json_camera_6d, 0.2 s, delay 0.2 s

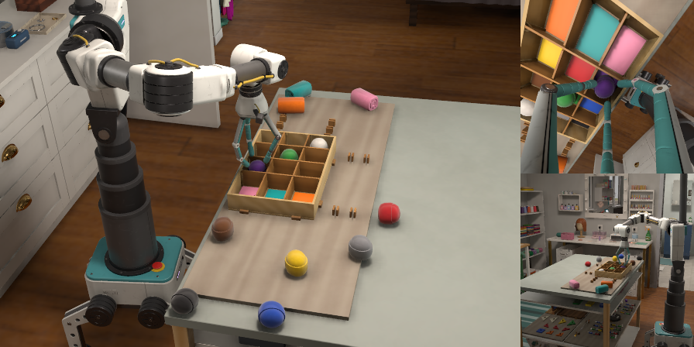R -14 -41 1970, 5 83 56, -97 -10 23, 47, tips 0 -30 198, 25 15 199, -27 16 199. Base. Camera 1158, -4 -83 -56
{"arm": {"position": [-0.014, -0.041, 1.970], "rotation": [-0.252, 0.554, -0.793, -0.967, -0.103, 0.234], "gripper": 0.047, "thumb": [0.000, -0.030, 0.198], "index": [0.025, 0.015, 0.199], "middle": [-0.027, 0.016, 0.199]}, "base": [0.000, 0.000, 0.000]}

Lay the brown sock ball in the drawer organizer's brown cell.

{"arm": {"position": [-0.049, 0.000, 1.882], "rotation": [-0.361, 0.537, -0.763, -0.932, -0.170, 0.321], "gripper": 0.048, "thumb": [0.000, -0.030, 0.199], "index": [0.027, 0.015, 0.199], "middle": [-0.026, 0.015, 0.199]}, "base": [0.000, 0.000, 0.000]}
